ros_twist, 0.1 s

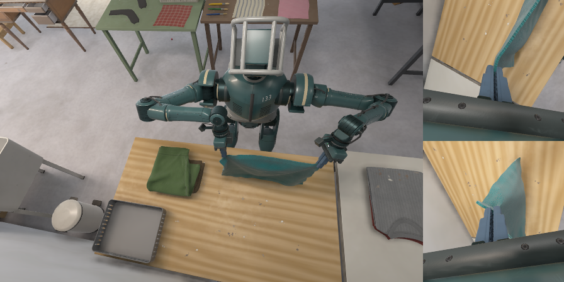R 358 -100 1158, 37 9 -93, -93 1 -37, 3. L 362 298 1161, 39 -21 -90, -92 -17 -36, 3. Base. Camera 705 -2 2035, -41 -17 -90, -15 98 -11

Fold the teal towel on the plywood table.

right_twist: {linear: {x: 0.063, y: -0.006, z: -0.083}, angular: {x: 0.00, y: 0.00, z: 0.00}}
right_gripper: {position: 0.003}
left_twist: {linear: {x: 0.071, y: 0.001, z: -0.093}, angular: {x: 0.00, y: 0.00, z: 0.00}}
left_gripper: {position: 0.000}
cmd_vel: {linear: {x: 0.000, y: 0.000}, angular: {z: 0.00}}
